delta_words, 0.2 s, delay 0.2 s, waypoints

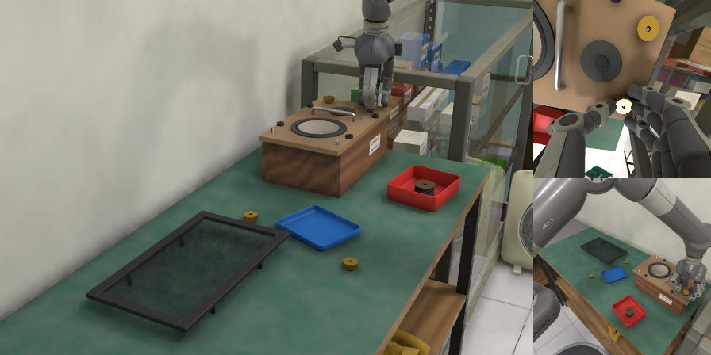R 262 535 1657, 2 100 6, 29 -6 96, 23, tips 0 -22 176, 30 17 177, 0 25 178, -30 15 177. Base. Camera 683, 0 41 91, 100 1 0

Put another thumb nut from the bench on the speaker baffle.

R left 2 away 2 cw 48 close 14t500505498i500500500m500489497r500500500 B500500500
